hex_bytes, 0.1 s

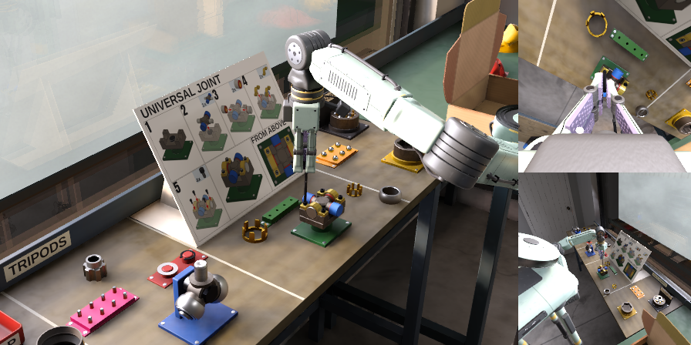R 95 702 1296, 0 100 0, 9 0 100, 4. Base. Camera 876, 0 49 87, 100 0 0

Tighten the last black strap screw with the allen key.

7FE7FA8037FE7FE582FFD800800800
